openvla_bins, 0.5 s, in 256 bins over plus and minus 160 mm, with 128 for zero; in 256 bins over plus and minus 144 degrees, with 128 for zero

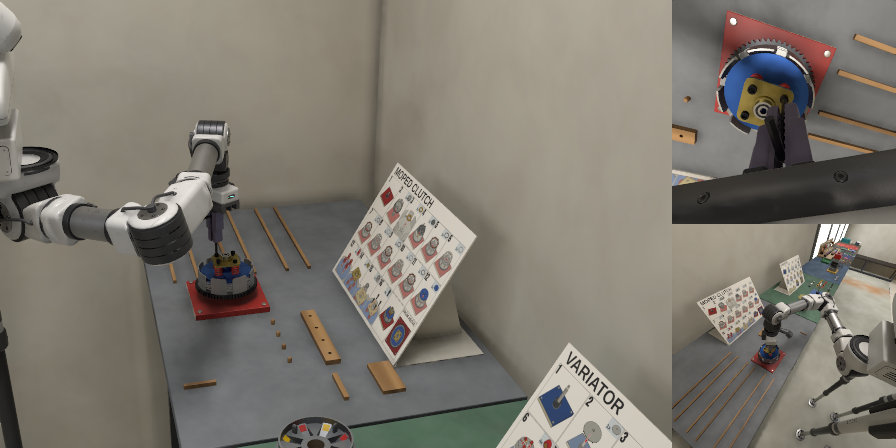R -261 25 1813, -3 92 40, -73 -29 62, 4. Base. Camera 903, 3 -92 -40

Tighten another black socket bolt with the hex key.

128 130 129 127 154 139 0 128 128 128
